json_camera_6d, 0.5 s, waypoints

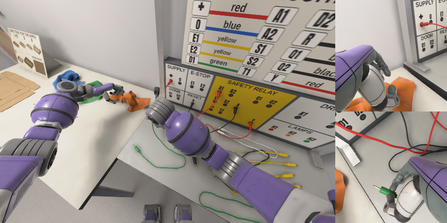R -77 41 546, -68 14 72, 73 27 63, 1, tips 18 34 107, 19 55 109, 7 45 62, -10 43 55. L -258 -74 624, 55 49 68, -53 83 -17, 11, tips 17 -29 107, 17 -66 108, 7 -44 74, -10 -40 66. Base. Head 0 52. Camera 1361, 0 -62 -79
{"right": {"position": [-0.077, 0.041, 0.546], "rotation": [0.102, -0.953, 0.284, 0.726, 0.266, 0.634], "gripper": 0.001, "thumb": [0.018, 0.034, 0.107], "index": [0.019, 0.055, 0.109], "middle": [0.007, 0.045, 0.062], "ring": [-0.010, 0.043, 0.055]}, "left": {"position": [-0.258, -0.074, 0.624], "rotation": [0.644, 0.268, -0.716, -0.533, 0.829, -0.169], "gripper": 0.011, "thumb": [0.017, -0.029, 0.107], "index": [0.017, -0.066, 0.108], "middle": [0.007, -0.044, 0.074], "ring": [-0.010, -0.040, 0.066]}, "base": [0.000, 0.000, 0.000], "head": [-0.001, 0.907]}

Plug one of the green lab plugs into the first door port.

{"right": {"position": [-0.048, -0.011, 0.595], "rotation": [0.627, -0.712, 0.316, 0.384, 0.635, 0.670], "gripper": 0.000, "thumb": [0.021, 0.055, 0.094], "index": [0.023, 0.036, 0.094], "middle": [0.007, 0.045, 0.063], "ring": [-0.010, 0.043, 0.056]}, "left": {"position": [-0.258, -0.074, 0.624], "rotation": [0.644, 0.268, -0.716, -0.533, 0.829, -0.169], "gripper": 0.011, "thumb": [0.017, -0.028, 0.106], "index": [0.017, -0.066, 0.108], "middle": [0.007, -0.044, 0.074], "ring": [-0.010, -0.040, 0.066]}, "base": [0.000, 0.000, 0.000], "head": [0.000, 0.907]}
